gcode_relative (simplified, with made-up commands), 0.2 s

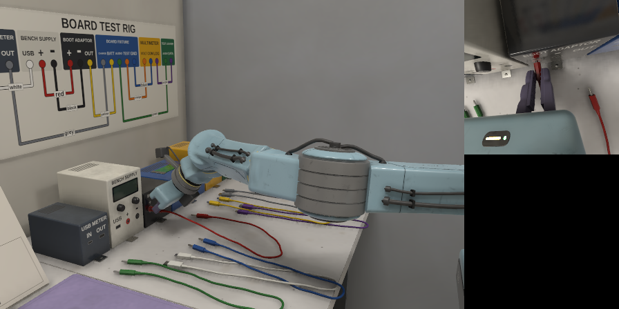R 807 74 52, 70 0 -72, 0 -100 0, 9. Base. Camera 279 797 393, 42 -88 -24, -90 -43 0

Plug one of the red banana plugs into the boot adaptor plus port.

G91 G1 X5.6 Y-0.1 Z0.1 A0.0 B0.0 C0.0 S0.3
